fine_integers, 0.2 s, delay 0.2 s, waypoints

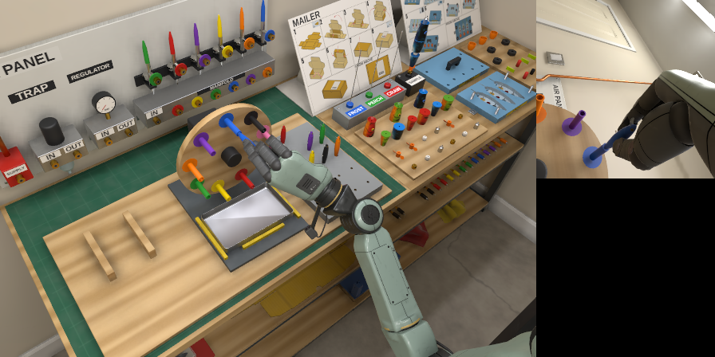R 265 -593 1086, 28 -96 6, 67 24 70, 0, tips 19 44 148, 22 70 150, 8 54 76, -14 52 67. Base. Camera 517 27 1732, -28 -61 -74, -92 39 3
26468,-59300,108572,13097,7808,-4039,0,1945,4428,14795,2188,6962,15009,848,5367,7611,-1413,5161,6719,0,0,0

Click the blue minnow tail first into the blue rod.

26382,-58949,108435,13138,7785,-4080,0,2197,6499,14013,2545,4741,14115,840,5227,7762,-1411,5172,6741,-10,-2,0
